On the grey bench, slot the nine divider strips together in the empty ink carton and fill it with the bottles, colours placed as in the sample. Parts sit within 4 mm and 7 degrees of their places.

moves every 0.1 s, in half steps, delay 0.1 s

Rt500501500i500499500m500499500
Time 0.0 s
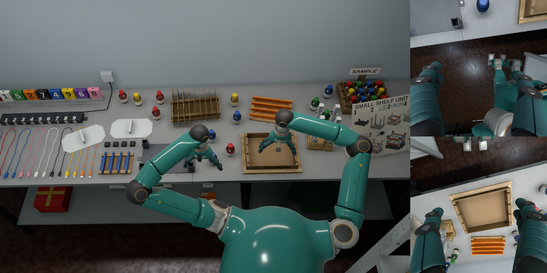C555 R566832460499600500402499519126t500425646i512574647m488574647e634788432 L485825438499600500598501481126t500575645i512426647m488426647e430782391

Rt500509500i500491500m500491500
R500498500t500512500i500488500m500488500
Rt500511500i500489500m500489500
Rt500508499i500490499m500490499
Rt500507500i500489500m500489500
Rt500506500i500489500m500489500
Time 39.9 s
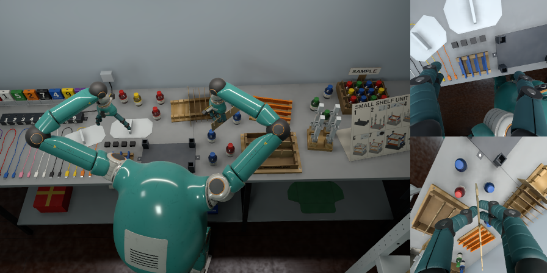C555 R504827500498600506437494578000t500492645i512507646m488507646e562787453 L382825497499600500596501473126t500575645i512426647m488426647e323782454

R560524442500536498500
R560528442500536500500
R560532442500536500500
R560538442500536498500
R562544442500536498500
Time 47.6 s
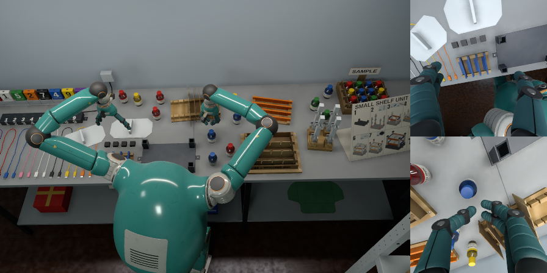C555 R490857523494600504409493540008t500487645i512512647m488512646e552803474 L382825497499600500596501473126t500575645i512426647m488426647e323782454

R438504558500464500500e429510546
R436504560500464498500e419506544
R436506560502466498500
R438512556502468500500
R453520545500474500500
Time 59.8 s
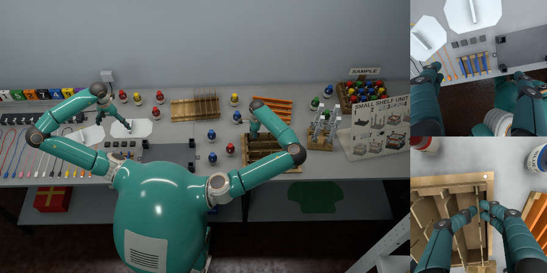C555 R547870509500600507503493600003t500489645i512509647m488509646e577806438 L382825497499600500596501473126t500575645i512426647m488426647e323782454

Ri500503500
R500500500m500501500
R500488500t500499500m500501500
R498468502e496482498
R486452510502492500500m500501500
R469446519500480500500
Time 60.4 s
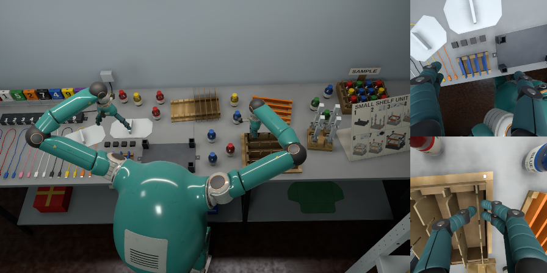C555 R547867510500600507503493600007t500487645i512512647m488511646e577804438 L382825497499600500596501473126t500575645i512426647m488426647e323782454

R453454527500470500500
R445472533500464500500
R441484534500464500500
R441494534500466500500
R443498535500464500500
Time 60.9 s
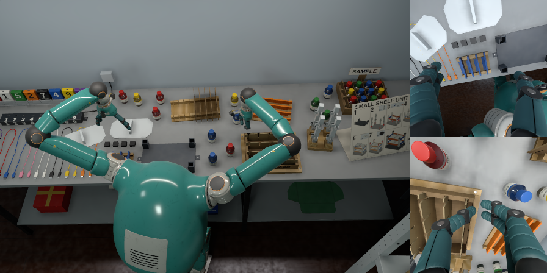C555 R534857517498600507476493597008t500487645i512512647m488512646e572802448 L382825497499600500596501473126t500575645i512426647m488426647e323782454

R447500533500464500500e471496545
R447500531500466500500
R447500531502466500500
R449500531502464500500
R451500531500464498500
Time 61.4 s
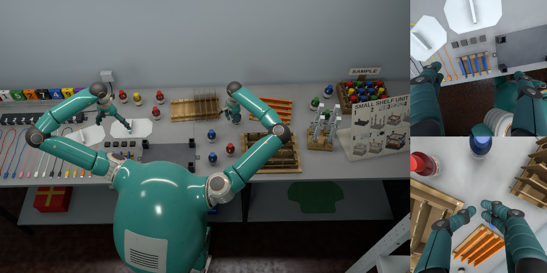C555 R519857526496600506445492583008t500487645i512512647m488512646e564802461 L382825497499600500596501473126t500575645i512426647m488426647e323782454

R449500531500466498500
R449500531500466500500
R449500529500464500500
R449500529500464500500e457502537
R449500531502466500500e455498535
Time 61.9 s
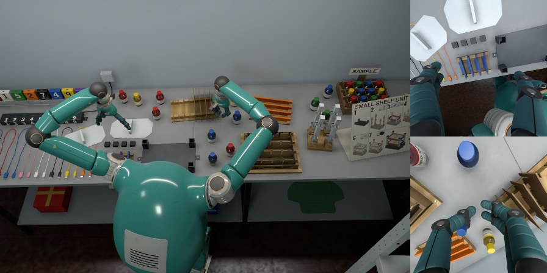C555 R505857534495600504420493560008t500487645i512512647m488512646e553804473 L382825497499600500596501473126t500575645i512426647m488426647e323782454

R447500531502466500500e453504535
R447502533500464500500e447508537
R447502533500464500500e445508535
R443500533500466500500e441504530
R441502534500466500500
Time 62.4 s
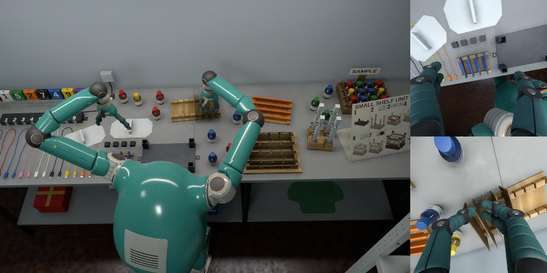C555 R490857543494600503405493529008t500487645i512512647m488512646e539805482 L382825497499600500596501473126t500575645i512426647m488426647e323782454

R441506534500466498500
R441512534502466498500
R451518529502472500500
R469524519500480500500
R486520510500488500500
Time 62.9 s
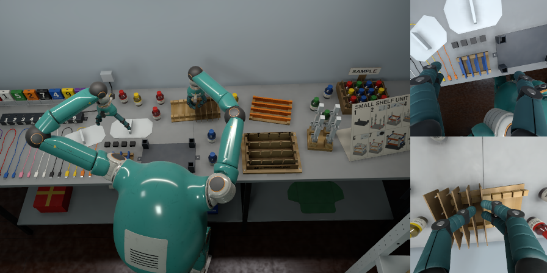C555 R474859552494600501400494498008t500487645i512512647m488512646e520808490 L382825497499600500596501473126t500575645i512426647m488426647e323782454

hold
hold
hold
hold
hold
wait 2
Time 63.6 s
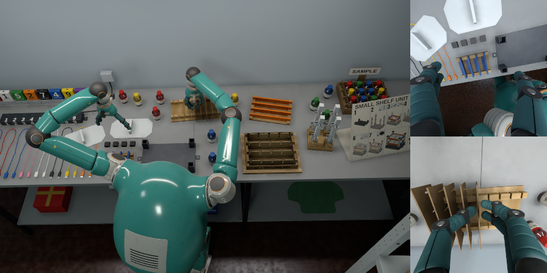C555 R472862553494600500400494493008t500487645i512512647m488512646e517810491 L382825497499600500596501473126t500575645i512426647m488426647e323782454

R500516500
R498530500
R498534500
R500526500
R500514500
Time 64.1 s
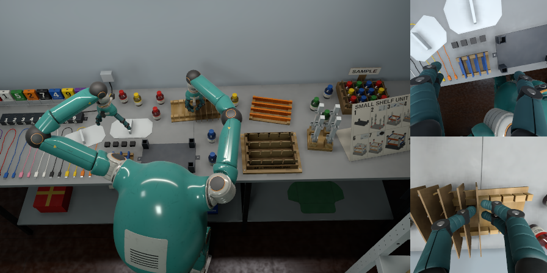C555 R472868553494600500400494493008t500487645i512512647m488512646e518813491 L382825497499600500596501473126t500575645i512426647m488426647e323782454

hold
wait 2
Rt500504500i500495500m500496500
hold
Rt500504500i500495500m500496500
Rt500504500i500495500m500495500
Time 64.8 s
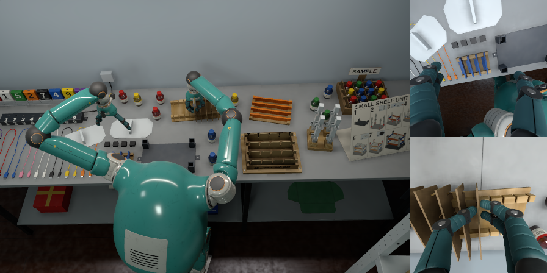C555 R472869553494600500400494493003t500489645i512509647m488510646e518814491 L382825497499600500596501473126t500575645i512426647m488426647e323782454

Rt500499500i500499500
Rt500503499i500497499m500499499
Rt500508496i500494497m500496497
Rt500513494i500491496m500493496
R500488500i500491495m500492496e498486498
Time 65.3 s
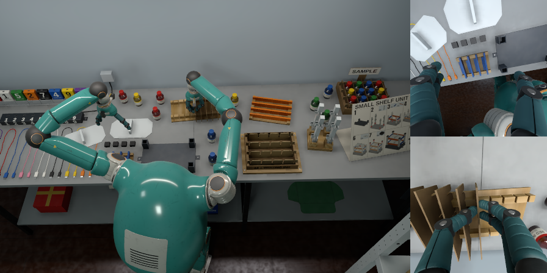C555 R472869553494600500400494493000t500491645i512507647m488507646e518814491 L382825497499600500596501473126t500575645i512426647m488426647e323782454

R500466500t500512494i500490495
R504436498m500492497
R508416492
R521412477i500491496
R543428453e563454472
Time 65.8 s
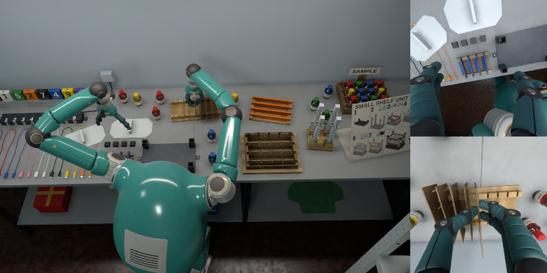C555 R474854551494600501400494493000t500492645i512507646m488507646e517807490 L382825497499600500596501473126t500575645i512426647m488426647e323782454

R562450434500502500500
R570476424
R572492420500502500500
R574498420
R574500418500502500500e590494432
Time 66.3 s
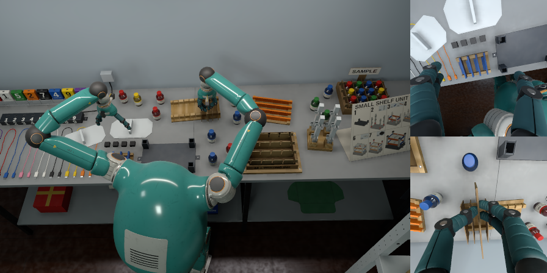C555 R491844532494600502400495495000t500492645i512507646m488507646e542799479 L382825497499600500596501473126t500575645i512426647m488426647e323782454

R574502418e582492426
R572500420500502500500
R574500420
R574500418498502502500
R574500420498504500500
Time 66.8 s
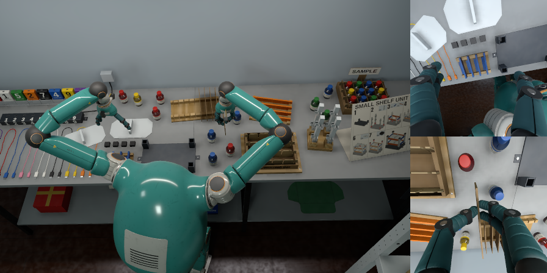C555 R512844510494600503400494496000t500492645i512507646m488507646e565799458 L382825497499600500596501473126t500575645i512426647m488426647e323782454

R572500420500502500500
R572500420500502500500
R574500420500502500500
R574500420500502500500
R574500420500502500500
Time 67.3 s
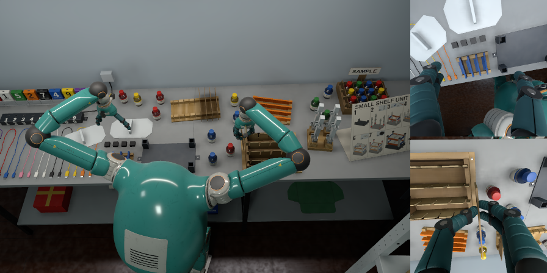C555 R533844487494600505400494499000t500492645i512507646m488507646e578801429 L382825497499600500596501473126t500575645i512426647m488426647e323782454

R572498418500502500500
R568508424
R560522434500502500500t500511495m500491496
R543532453e488510428
R523536477
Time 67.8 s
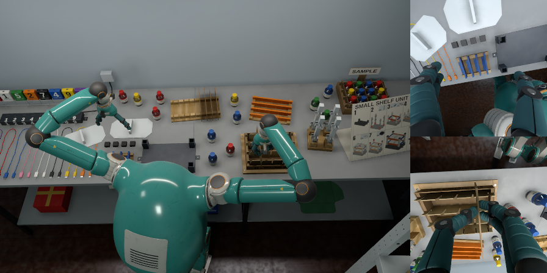C555 R551848467494600506400494501000t500492645i512507646m488507646e579801396 L382825497499600500596501473126t500575645i512426647m488426647e323782454

R506526494
R502512500
hold
hold
hold
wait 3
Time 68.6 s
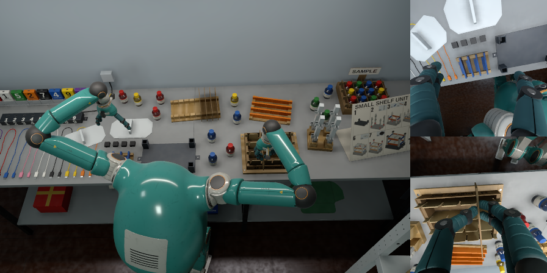C555 R553852465494600505400494501000t500492645i512507646m488507646e578802392 L382825497499600500596501473126t500575645i512426647m488426647e323782454

R500500516502502502500
R501500532
R501502538502502504500
R501504538502502504500
R501508532502502502500
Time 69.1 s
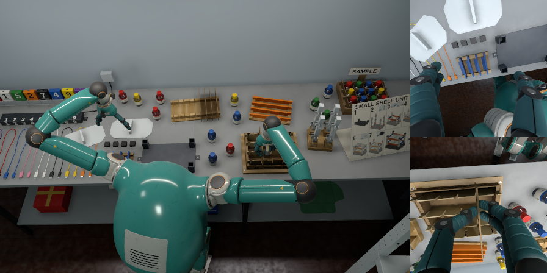C555 R553852472492599507400492502000t500492645i512507646m488507646e579802396 L382825497499600500596501473126t500575645i512426647m488426647e323782454

R501516526
R502524514
R500528504
R500524498
R500518498
